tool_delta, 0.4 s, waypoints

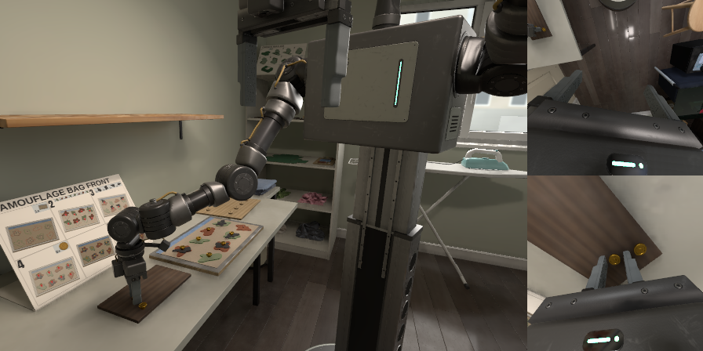R -336 498 656, 1 100 0, 59 0 -81, 30. L 23 -16 329, 0 100 0, 72 0 -70, 110. Base. Camera 524, 1 23 97, 100 -2 0

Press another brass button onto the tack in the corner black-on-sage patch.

R499500502500500500470 L500500500
